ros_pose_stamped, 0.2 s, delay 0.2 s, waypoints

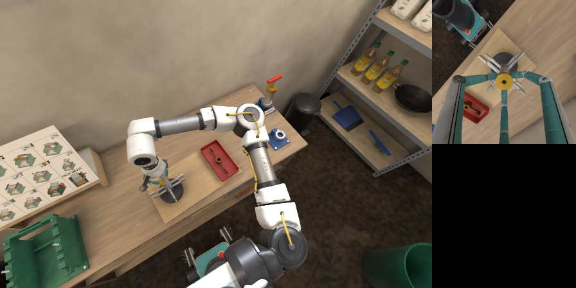R 467 35 181, 0 0 -100, 95 30 0, 35, tips 0 -23 199, 22 11 200, -20 12 199. Camera 133 -36 1001, 41 -22 -88, -48 -88 0
pose: {position: {x: 0.4669, y: 0.0351, z: 0.1811}, orientation: {x: 0.591, y: 0.807, z: 0.001, w: 0.001}}
gripper: {position: 0.0346}
thumb: {thumb_x: 0.0000, thumb_y: -0.0234, thumb_z: 0.1988}
index: {index_x: 0.0217, index_y: 0.0113, index_z: 0.1995}
middle: {middle_x: -0.0197, middle_y: 0.0123, middle_z: 0.1987}

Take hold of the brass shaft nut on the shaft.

pose: {position: {x: 0.4672, y: 0.0357, z: 0.1809}, orientation: {x: 0.913, y: 0.409, z: 0.000, w: -0.001}}
gripper: {position: 0.0211}
thumb: {thumb_x: 0.0000, thumb_y: -0.0023, thumb_z: 0.1919}
index: {index_x: -0.0061, index_y: -0.0041, index_z: 0.1884}
middle: {middle_x: 0.0042, middle_y: -0.0019, middle_z: 0.1894}
